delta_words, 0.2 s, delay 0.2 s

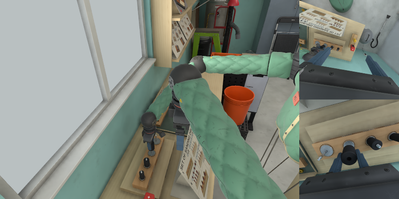R -51 908 767, 0 100 0, -31 0 -95, 40. L 80 475 447, 0 100 0, -26 0 -97, 110. Base. Camera 1058, -4 59 81, 100 6 0

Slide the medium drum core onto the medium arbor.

R right 1 down 11 close 9 L right 0 B500500500
